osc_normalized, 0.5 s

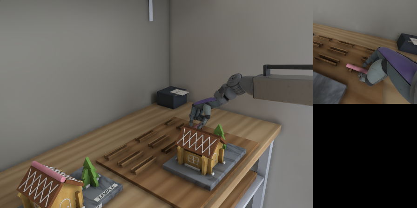R 905 -162 42, 1 53 -85, 100 -2 0, 7, tips 15 29 122, 15 65 122, 7 36 87, -9 32 78, -18 32 70. Base. Camera 433 658 506, 59 -72 -37, -78 -63 -2

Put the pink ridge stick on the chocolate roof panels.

[-0.002, -0.002, -0.035, 0.000, 0.000, 0.000, 1.00, 0.001, 0.042, 0.000, 0.002, -0.014, 0.001, 0.000, 0.000, 0.000, 0.000, 0.000, 0.000, 0.000, 0.000, 0.000, 0.000, 0.000, 0.000]
